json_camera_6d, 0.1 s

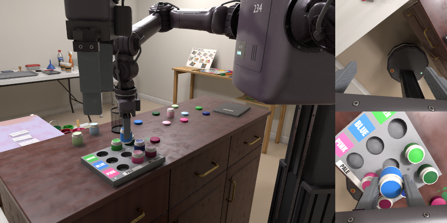R -136 69 802, -3 95 32, -27 -31 91, 37. L -94 -27 344, -3 95 32, -10 -32 94, 110. Base. Camera 429, 3 -95 -32
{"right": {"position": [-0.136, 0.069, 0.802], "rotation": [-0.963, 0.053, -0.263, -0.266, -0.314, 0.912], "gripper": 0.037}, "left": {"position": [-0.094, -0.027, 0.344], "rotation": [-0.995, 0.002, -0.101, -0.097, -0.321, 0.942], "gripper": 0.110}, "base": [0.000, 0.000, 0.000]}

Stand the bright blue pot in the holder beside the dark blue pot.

{"right": {"position": [-0.136, 0.071, 0.803], "rotation": [-0.964, 0.051, -0.262, -0.265, -0.316, 0.911], "gripper": 0.027}, "left": {"position": [-0.094, -0.027, 0.344], "rotation": [-0.995, 0.002, -0.102, -0.097, -0.322, 0.942], "gripper": 0.110}, "base": [0.000, 0.000, 0.000]}
